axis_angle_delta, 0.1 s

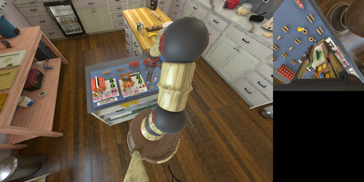R 375 -278 151, 0 2 -100, -56 83 1, 32. Base. Camera 27 148 836, 39 -31 -87, -62 -79 0

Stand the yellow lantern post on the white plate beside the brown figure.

position: -0.2 -4.9 -0.3; rotation: -0.06 0.00 -1.00 10.0
base: 0.0 0.0 0.0
